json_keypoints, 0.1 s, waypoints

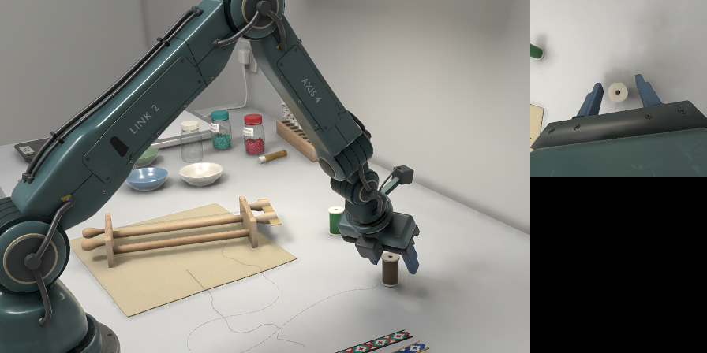R 358 -454 838, 47 -32 -82, -56 -83 0, 57. Camera -715 -297 1392, 94 4 -35, 2 -100 -5
{"arm": {"points": [301.5, -415.2, 936.7, 380.0, -421.9, 838.3, 336.6, -485.8, 838.4]}}

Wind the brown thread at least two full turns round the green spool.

{"arm": {"points": [300.7, -415.0, 937.5, 369.9, -435.1, 839.2, 345.9, -471.1, 839.1]}}
